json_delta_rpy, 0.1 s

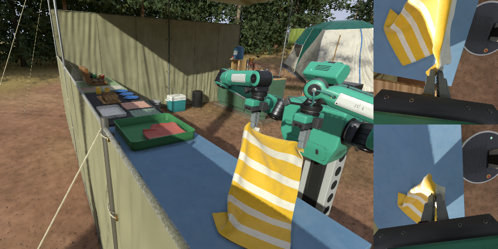R 503 -50 320, 4 1 -100, -100 0 -4, 6. L 508 193 322, 4 0 -100, -100 1 -4, 5. Base. Camera 1278 626 670, -49 -80 -34, -86 51 3

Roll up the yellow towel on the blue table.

{"right": {"position": {"x": -3.0, "y": -6.6, "z": 15.4}, "rotation": {"roll": 0.1, "pitch": -2.1, "yaw": 0.1}, "grip": 0.06}, "left": {"position": {"x": -3.3, "y": -4.6, "z": 15.4}, "rotation": {"roll": -0.2, "pitch": -2.2, "yaw": 0.0}, "grip": 0.06}}
